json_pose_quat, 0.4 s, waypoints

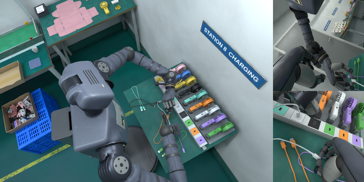R 372 -29 51, -26 19 -95, 96 6 -26, 0, tips 17 43 105, 18 60 108, 6 45 63, -10 43 56, -22 42 51. L 393 42 186, 3 -80 -60, 61 49 -63, 8, tips 15 -31 124, 15 -63 126, 7 -44 74, -10 -41 66, -22 -39 59. Base. Camera 234 -307 1224, -1 47 -88, 96 -25 -14
{"right": {"position": [0.372, -0.029, 0.051], "rotation": [0.163, -0.686, -0.708, 0.024], "gripper": 0.000, "thumb": [0.017, 0.043, 0.105], "index": [0.018, 0.060, 0.108], "middle": [0.006, 0.045, 0.063], "ring": [-0.010, 0.043, 0.056], "little": [-0.022, 0.042, 0.051]}, "left": {"position": [0.393, 0.042, 0.186], "rotation": [0.156, 0.280, 0.849, -0.420], "gripper": 0.008, "thumb": [0.015, -0.031, 0.124], "index": [0.015, -0.063, 0.126], "middle": [0.007, -0.044, 0.074], "ring": [-0.010, -0.041, 0.066], "little": [-0.022, -0.039, 0.059]}, "base": [0.000, 0.000, 0.000]}

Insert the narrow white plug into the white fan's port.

{"right": {"position": [0.369, -0.031, 0.070], "rotation": [0.307, -0.650, -0.693, 0.055], "gripper": 0.001, "thumb": [0.020, 0.056, 0.096], "index": [0.021, 0.046, 0.099], "middle": [0.006, 0.046, 0.062]}, "left": {"position": [0.398, 0.031, 0.159], "rotation": [0.149, 0.286, 0.814, -0.483], "thumb": [0.015, -0.030, 0.124], "index": [0.015, -0.064, 0.126], "little": [-0.021, -0.039, 0.059]}}
